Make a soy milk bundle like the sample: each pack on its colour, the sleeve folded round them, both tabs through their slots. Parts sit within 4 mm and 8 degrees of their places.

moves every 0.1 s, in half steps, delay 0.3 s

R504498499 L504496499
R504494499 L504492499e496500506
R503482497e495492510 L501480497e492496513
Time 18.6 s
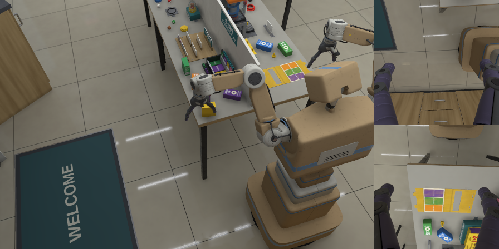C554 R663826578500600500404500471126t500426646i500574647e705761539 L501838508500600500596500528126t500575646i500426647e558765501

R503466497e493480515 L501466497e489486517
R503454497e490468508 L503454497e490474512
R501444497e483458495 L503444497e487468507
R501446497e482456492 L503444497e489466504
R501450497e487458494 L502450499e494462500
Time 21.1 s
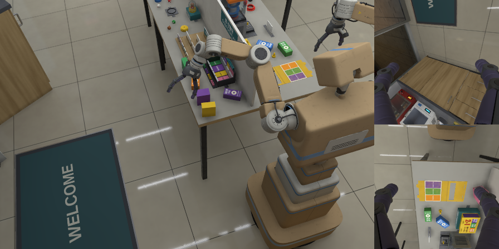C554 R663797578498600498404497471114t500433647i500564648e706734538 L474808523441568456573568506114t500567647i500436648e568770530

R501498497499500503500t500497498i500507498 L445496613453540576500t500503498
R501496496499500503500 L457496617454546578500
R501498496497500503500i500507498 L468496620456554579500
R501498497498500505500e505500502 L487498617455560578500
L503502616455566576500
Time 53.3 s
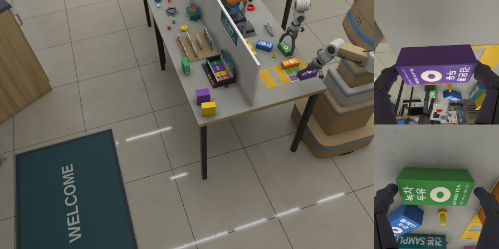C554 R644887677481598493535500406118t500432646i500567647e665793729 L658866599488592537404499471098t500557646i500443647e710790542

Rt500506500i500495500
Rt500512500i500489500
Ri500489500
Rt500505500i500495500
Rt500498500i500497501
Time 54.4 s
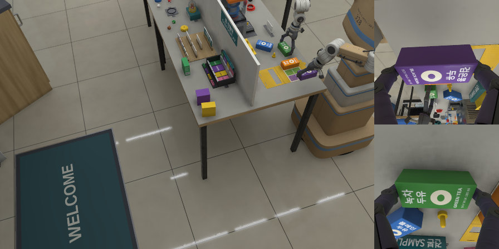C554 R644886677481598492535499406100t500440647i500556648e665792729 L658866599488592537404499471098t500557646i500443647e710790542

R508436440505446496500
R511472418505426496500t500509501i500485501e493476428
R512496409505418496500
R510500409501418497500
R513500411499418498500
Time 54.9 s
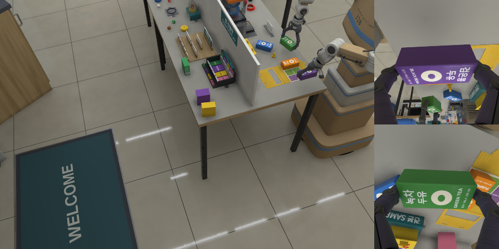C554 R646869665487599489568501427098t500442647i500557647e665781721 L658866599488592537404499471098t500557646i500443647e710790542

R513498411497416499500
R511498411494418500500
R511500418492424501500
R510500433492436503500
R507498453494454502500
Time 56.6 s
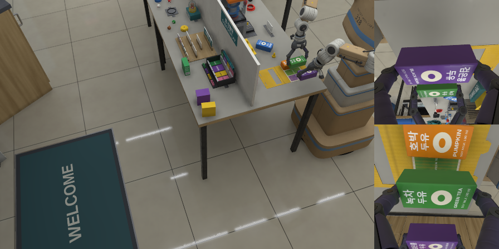C554 R650871629506598481595500530098t500442647i500557647e668782690 L658866598488592537404499471098t500557646i500443647e711790542

R499542504
R499552503e498534488
R501552502e499532485
R501540504
R503528508
R501516510
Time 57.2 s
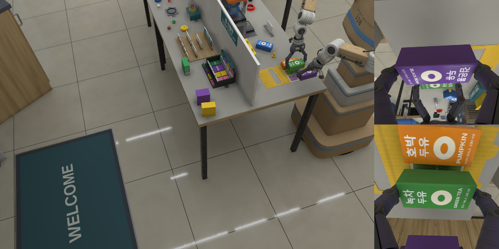C554 R649879630506598480595500530098t500442647i500557647e667787690 L658866598488592537404499471098t500557646i500443647e711790542

R501508508
hold
hold
R503496501
hold
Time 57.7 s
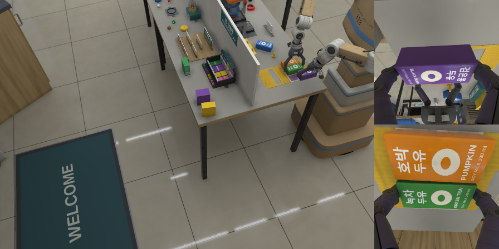C554 R649887631506598480595500530098t500442647i500557647e667792690 L658866598488592537404499471098t500557646i500443647e711790542

R503498501t500508501i500486501
Rt500504502i500490502
Rt500499502i500501502
Rt500489501i500512501
Rt500485499i500516499
Ri500514498
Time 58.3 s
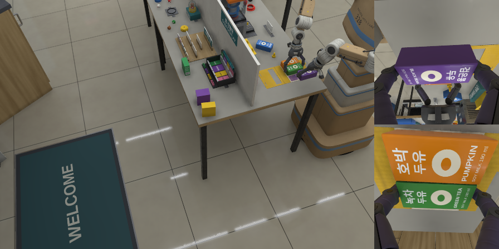C554 R649887631506598480595500530100t500440648i500557648e667792690 L658866598488592537404499471098t500557646i500443647e710790542

hold
Rt500498499
hold
R503494503t500506500i500495500 L501498504
R503478503t500512500i500488500 L499502520
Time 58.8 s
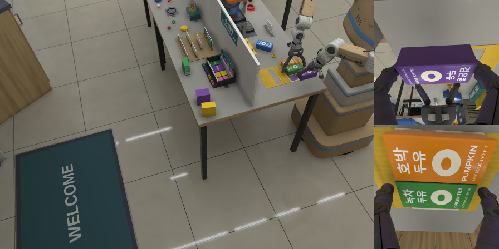C554 R649887631506598480595500530126t500425646i500573647e667792690 L658866598488592537404499471098t500557646i500443647e710790542

R501456502t500512500 L493508541
R501436502t500510499i500490499 L485512560
R503424503t500499500i500499500 L483514572
R508432504t500502501i500493501 L487512564
R508450504502500499500t500499500i500499500 L492508548
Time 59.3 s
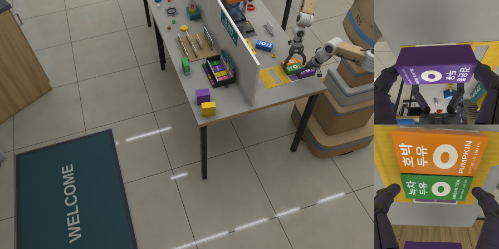C554 R649879631505598480595501530106t500438646i500561647e667787691 L656869606488592537404499471098t500558646i500443647e707792548

R507472502t500503499 L496502525
Rt500500499i500500499 L500498506
Rt500505501i500492501
Rt500502500i500497500
Rt500505500i500496500 L503500501
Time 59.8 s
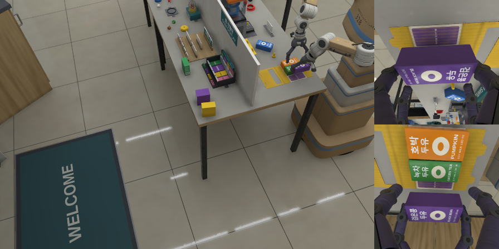C554 R650868631506598481595500530102t500440646i500558647e668780692 L653871617488592537404499471098t500558646i500443647e703794558

Rt500510499i500491499 L504520499
Rt500510500i500490499 L502542495
Rt500509500i500489496 L502552495
Rt500506499i500495498 L504552499
Rt500505497i500496496 L501540504
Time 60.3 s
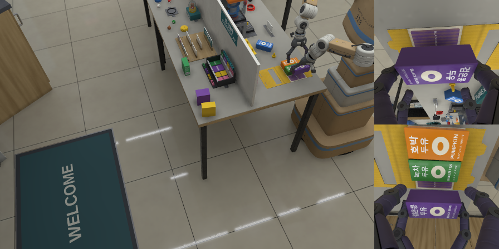C554 R650868631506598481595500530085t500448646i500549647e668780692 L653875616488592537404499471098t500558646i500443647e703795558

Rt500502497i500499499 L502526506
Rt500500501i500493497 L502516506
Rt500502498i500500499 L502508506
L501502504
hold
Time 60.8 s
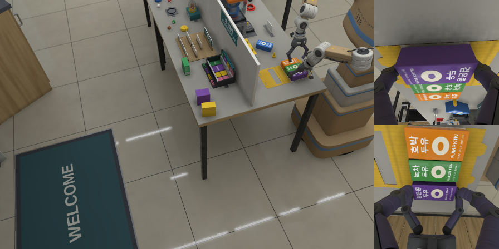C554 R650868631506598481595500530067t500456644i500540643e668780692 L653887617488592537404499471098t500558646i500443647e703804560

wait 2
Lt500493501i500513501
Lt500500502i500505502
Lt500507502i500494502
Lt500513500i500487500
Lt500513499
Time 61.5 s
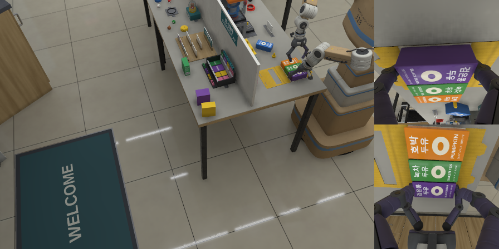C554 R650868631506598481595500530064t500459642i500540642e668780692 L653888617488592537404499471099t500558646i500443647e703804560

Li500489498
Lt500504499
Lt500502499
hold
R498498505501492502500t500505495i500488489 L503484501t500489500i500512500
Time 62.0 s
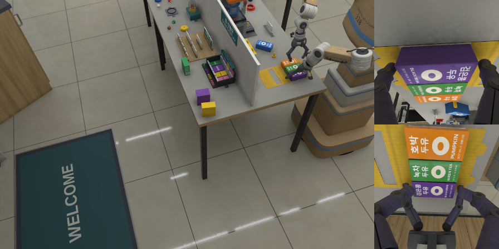C554 R650868631506598481595500530064t500459642i500540642e668780692 L653888617488592537404499471126t500573647i500428647e703804560

R490502512502480506500t500511489 L503458501t500487500i500512500
R482506521505464509500t500511489i500490490 L508430497499506503500i500511500
R475510530508448512500t500507493i500492496 L513406495494520506500t500493499i500510499
R469514539511436513500i500494499 L521416493487540511500t500494500i500511500
R466514542511430513500t500502499i500495500 L531456491481562517500t500494500i500511500
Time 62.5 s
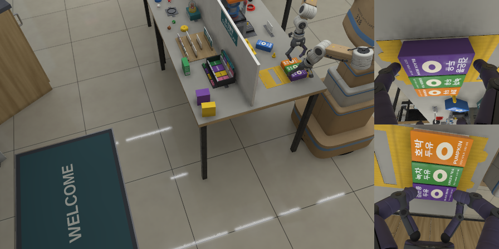C554 R648869633505598483592502540046t500467635i500529633e668779692 L653882617488592537404499472109t500563646i500437647e703802560

R464514541510430511500t500505500i500495500e501518485 L536486487480574520500t500494500i500512500
R465514538512434509500t500507500e497530486 L538496487479576518500t500493500i500511496
R472514534511442507500t500504499i500498499e498532484 L538498487478580516500t500493500i500511492
R480508526508456506500t500504498i500496497e500520487 L538500487478580514500t500492500i500513485
R489504517505472502500t500503500i500499500e500514489 L538506488479580512500t500492497i500512487
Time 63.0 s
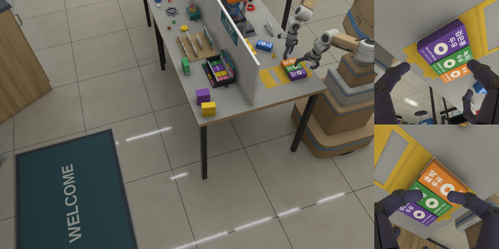C554 R638874643502600494552504585031t500474630i500522631e670779689 L660869615491595528404484522085t500554646i500453647e704788558

Rt500499500i500498500e501508491 L536510489480580509500t500492494i500511491
R503498503501498502500t500501499i500495499 L536518487481580507500t500492491i500503497
Rt500500501i500499500 L538526487483582506500t500489488i500503499
Rt500502501i500502501 L538530487484582504500t500489490e497490529
L536534487484578502500t500491493i500502500
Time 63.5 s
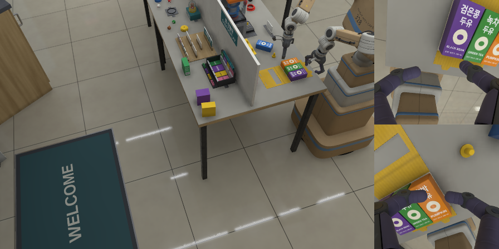C554 R633876648500600500526500597023t500478629i500518630e669783687 L669871611495599514448485584054t500541642i500471631e705780561

L532532489485570501500t500498501i500502500
L524524491491552499500t500503504i500506498
L515514495493532498500t500503500i500501500
Lt500499497i500499501
L504498501500502500500t500497496i500497501
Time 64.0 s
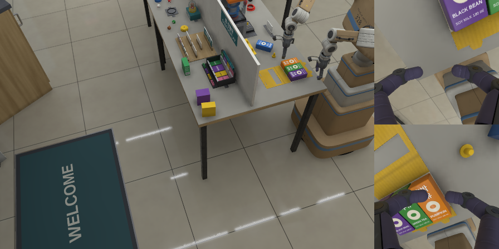C554 R634876648499600500526500597022t500480630i500519630e669783687 L678880607499600502516498599040t500530632i500474631e704777568

L502498499t500497498
L502498499i500499500
Lt500498500
B500499501
B500494507
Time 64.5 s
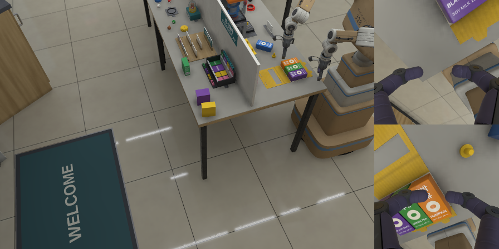C554 R634876648499600500526500597022t500480630i500519630e669783687 L679882606500600500526500597039t500529630i500473631e704778570

B501484519
B501472533
R500498506 B502462546
B503453557
B504445565
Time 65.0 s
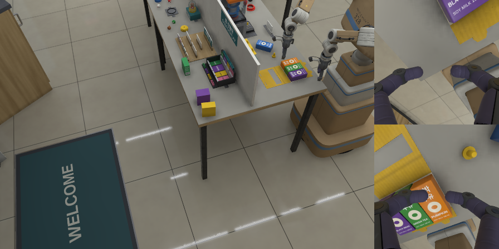C554 R632876647499600500522500598022t500480630i500519630e667783688 L680882607500600500522500598038t500527630i500473631e705778571

B505441571
B505438574
B505439574
B505440572
B504445566
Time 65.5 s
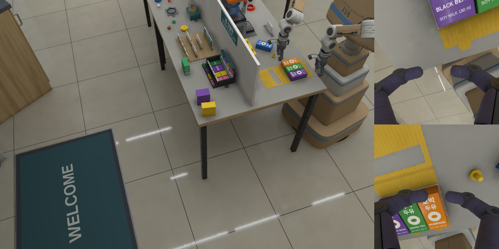C554 R624876643500600500496500600022t500480630i500519630e646783690 L680882616500600500496500600038t500527630i500473631e714778588

B503452558
B502461546
B501471534
B501483520
hold
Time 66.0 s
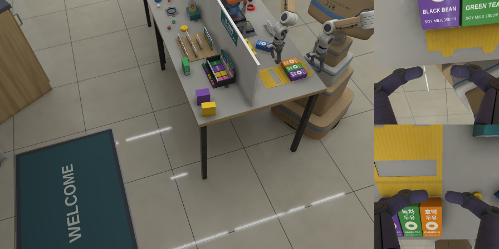C554 R618876637500600500474500597022t500480630i500519630e631783689 L678882624500600500474500597038t500527630i500473631e718778602

hold
hold
hold
hold
hold
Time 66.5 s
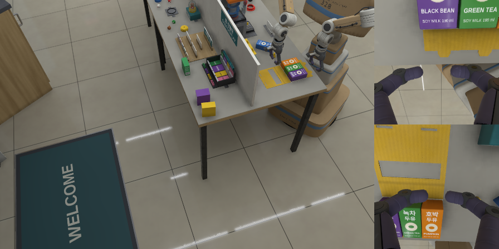C554 R617876635500600500470500595022t500480630i500519630e626783687 L678882625500600500469500595038t500527630i500473631e719778607

hold
R499510509 L494508513
R495526517e489526504 L487524524500502500500
R494544519500502500500e486540503 L490542519
R497556514e494550496 L495552510e486552503
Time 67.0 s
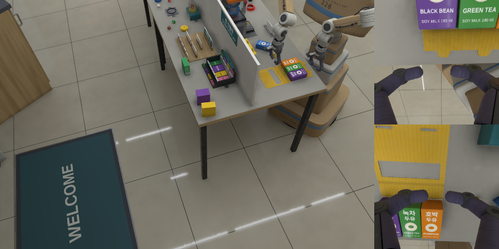C554 R617877636500600500470500595022t500480630i500519630e625784688 L677883626500600500470500595038t500527630i500473631e717779608

R498558507e499556492 L501548502e494554496
R501554504 L504534501
R503542503 L503516501
R503526501
R503512501
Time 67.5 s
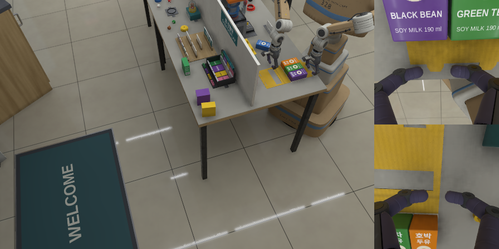C554 R615891639500600500470500596022t500480630i500519630e623795688 L676895629500600500470500595038t500527630i500473631e714790609

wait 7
R503498503
hold
Li500501501
hold
hold
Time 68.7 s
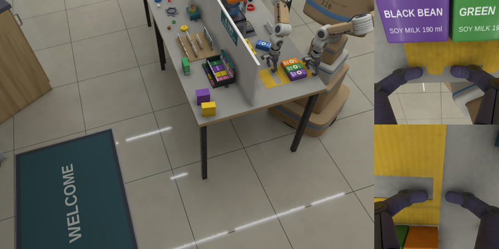C554 R615895639500600500470500596022t500480630i500519630e624798687 L676895629500600500470500596037t500527630i500473630e714790609

Rt500505500i500495500 Lt500495500i500505500
hold
Li500505500
Rt500503500i500495500 L502500499t500497500i500505500
Ri500495500 Li500505500
Rt500503500 Lt500497500i500505500
Rt500503500i500495500 Lt500497500i500499500
Rt500504500i500500501 Lt500496500i500499500
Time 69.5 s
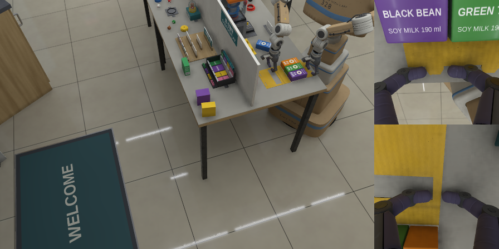C554 R615895639500600500470500596011t500486630i500514630e624798687 L676895629500600500470500596027t500523630i500480630e714790609

Rt500504500i500501500 Lt500496500
Rt500500499i500498499 Lt500496500
Rt500501498i500494497
Rt500502497i500490495 Lt500497500
R503498501t500504497 Lt500497500
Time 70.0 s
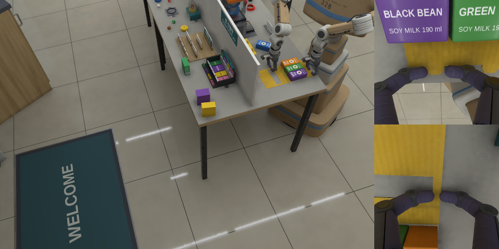C554 R615895639500600500470500596006t500489630i500512631e624798687 L676895629500600500470500596022t500519630i500480630e714790609

hold
Lt500501499i500503499
Lt500499499i500506498
Lt500497497i500509496
Lt500496498i500508497
R503490501499500503500 L503494501
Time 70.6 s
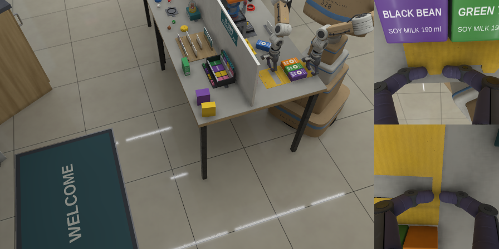C554 R615895639500600500470500596006t500488630i500511630e624798687 L676896629500600500470500596020t500517630i500480630e714790609

R505476502498500507500 L501484502
R508466504496500512500 L498476501i500506497
R513460506495500517500 L496472499t500497499i500505498
R520460508495500521500 L493472498501500502500t500496498i500506497
R527460510492500526500 L489470498500500506500t500497498i500506498
R532462512491500529500 L486472497494500519500i500505498
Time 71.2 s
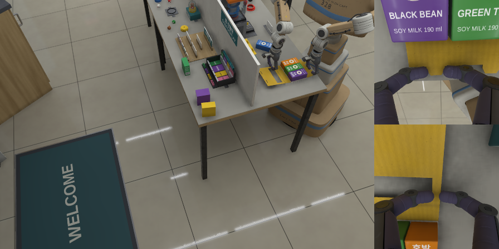C554 R616892639494600498470500595006t500488630i500511631e622795688 L675893628500600500470500595020t500517630i500481630e714788609

R538466512492500531500 L483476495488500538500t500498499i500503499
R540472511492502531500 L483480495484500550500
R540480511493502528500 L483486495485500552500
R536486511492500526500 L483490495486500545500i500504498
R531492510494498524500e555494470 L486492497491500533500t500499500i500503499
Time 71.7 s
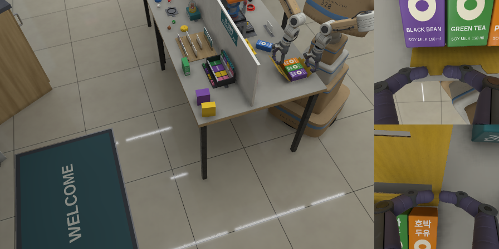C554 R623881641467594490470500595006t500488630i500511631e627785687 L671886627480598494470500596020t500517630i500481631e719783604

R524494508495500517500e549490476 L489494498493500522500t500498499i500503499
Lt500497501i500503502
Lt500497501i500503502
R501496502500500500500 Lt500497501i500503501
Lt500497500i500505500
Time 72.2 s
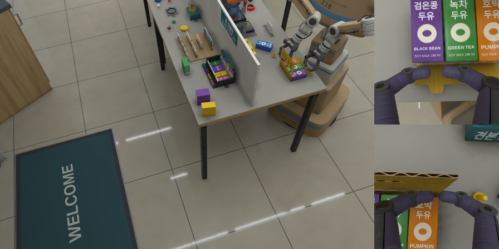C554 R630879643450585484470500595006t500488630i500511631e637783681 L666884625451586485470500596013t500515629i500485629e721785601

R501496502 Lt500497500i500505500
Lt500496500i500505500
Li500505500
Rt500504498i500492496 Lt500502500i500499500
Rt500502499i500496498 Lt500513500i500487500
